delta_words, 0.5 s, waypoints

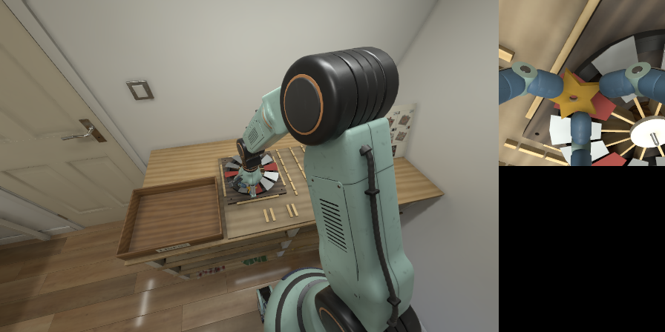R 3 627 396, 0 100 -1, -22 1 98, 32, tips 0 -24 132, 21 11 132, -21 12 133. Base. Head -12 50. Camera 1561, 0 77 64, 100 0 0

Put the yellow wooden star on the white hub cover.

R right 2 down 2 away 123 tipaway 1 ccw 11 close 15t500502499i496499498m505498498 B500500500
